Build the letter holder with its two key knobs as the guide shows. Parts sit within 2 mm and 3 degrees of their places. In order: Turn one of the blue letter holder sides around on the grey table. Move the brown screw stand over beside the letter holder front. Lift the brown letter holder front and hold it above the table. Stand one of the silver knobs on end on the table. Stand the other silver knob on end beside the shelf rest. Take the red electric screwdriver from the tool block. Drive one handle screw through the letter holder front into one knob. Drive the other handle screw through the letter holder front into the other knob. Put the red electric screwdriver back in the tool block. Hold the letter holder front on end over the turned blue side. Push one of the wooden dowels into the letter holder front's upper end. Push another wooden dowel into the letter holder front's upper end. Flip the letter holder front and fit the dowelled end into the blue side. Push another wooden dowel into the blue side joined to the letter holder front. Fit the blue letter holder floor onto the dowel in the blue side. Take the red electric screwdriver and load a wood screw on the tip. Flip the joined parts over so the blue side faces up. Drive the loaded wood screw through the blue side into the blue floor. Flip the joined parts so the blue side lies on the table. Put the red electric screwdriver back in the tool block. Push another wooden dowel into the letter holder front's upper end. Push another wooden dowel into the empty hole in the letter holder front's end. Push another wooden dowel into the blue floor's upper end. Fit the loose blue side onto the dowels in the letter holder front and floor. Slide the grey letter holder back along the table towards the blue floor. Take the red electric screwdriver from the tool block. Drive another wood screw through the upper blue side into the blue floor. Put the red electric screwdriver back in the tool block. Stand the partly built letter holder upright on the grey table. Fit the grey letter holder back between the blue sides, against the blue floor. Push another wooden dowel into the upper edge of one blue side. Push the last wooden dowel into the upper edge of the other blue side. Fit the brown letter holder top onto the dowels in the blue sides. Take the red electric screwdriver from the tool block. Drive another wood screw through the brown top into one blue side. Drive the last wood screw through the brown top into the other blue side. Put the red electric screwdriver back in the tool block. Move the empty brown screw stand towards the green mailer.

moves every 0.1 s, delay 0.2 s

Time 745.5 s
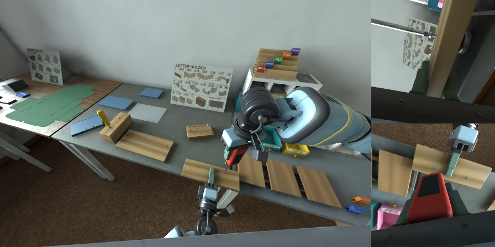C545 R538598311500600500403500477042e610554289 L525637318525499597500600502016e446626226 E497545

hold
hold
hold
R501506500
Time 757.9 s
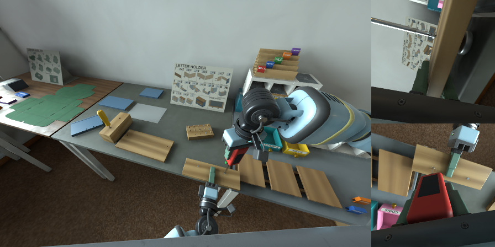C545 R538599311500600500403500477042e611552288 L525637318525499597500600501016e446626226 E497545

hold
hold
hold
R500505500
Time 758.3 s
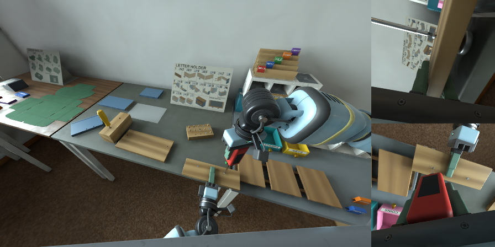C545 R538599311500600500403500477042e611552288 L525637318525499597500600501016e446626226 E497545

hold
R501506500
hold
R501505500
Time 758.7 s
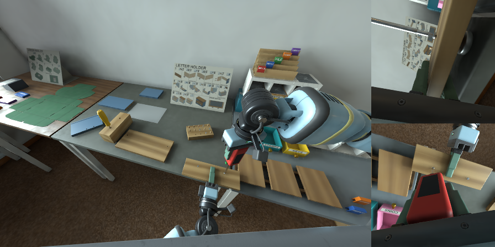C545 R538599311500600500403500477042e611552289 L525637318525499597500600501016e446626226 E497545

hold
hold
hold
R500506499
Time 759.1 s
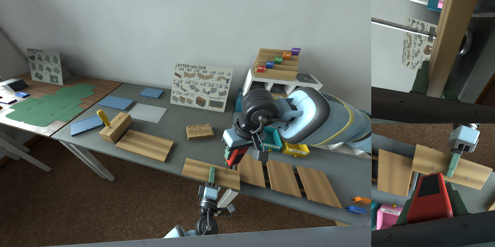C545 R538599311500600500403500477042e611552288 L525637318525499597500600501016e446626226 E497545

hold
R501505500
R501505500
hold
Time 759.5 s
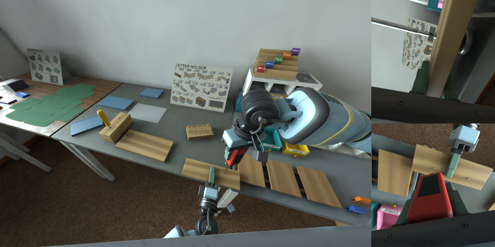C545 R538599311500600501403500477042e611552289 L525637318525499597500600501016e446626226 E497545

hold
R501506500
hold
hold
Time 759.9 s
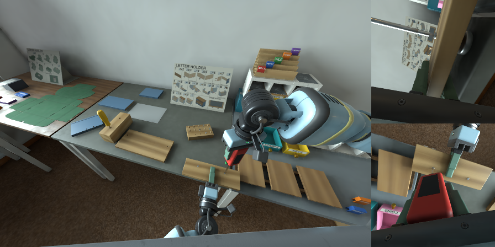C545 R538599311500600500403500477042e611552288 L525637318525499597500600501016e446626226 E497545

hold
hold
hold
hold
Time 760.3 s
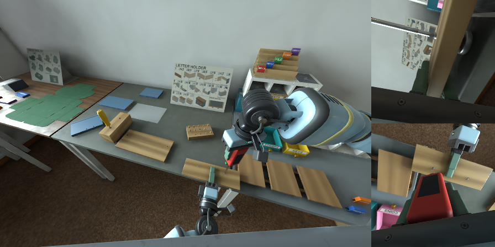C545 R538599311500600500403500477042e611552288 L525637318525499597500600501016e446626226 E497545

hold
hold
hold
R500506500
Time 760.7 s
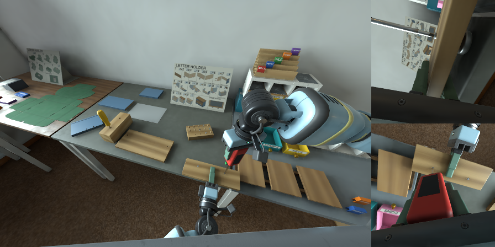C545 R538600311500600500403500477042e611552288 L525637318525499597500600501016e446626226 E497545

hold
hold
hold
R501505499
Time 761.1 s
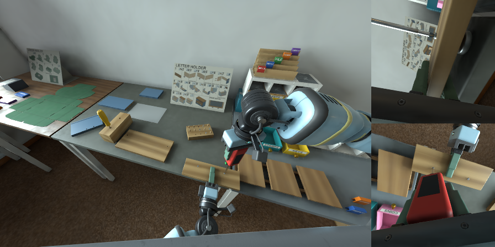C545 R538600311500600500403500477042e611552288 L525637318525499597499600501016e446626226 E497545

hold
hold
R501492500
R501480500
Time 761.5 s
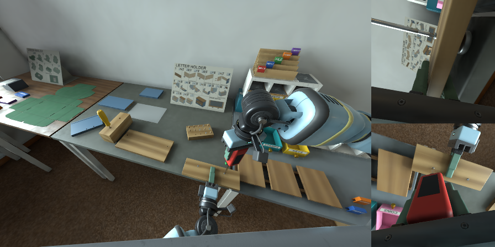C545 R538600311500600500403500476042e611552288 L525637318525500597499600501016e446626226 E497545

R500481499 Le496499509
Le491499517
R499499500500499500500 Le489499521
L500501500e489498522
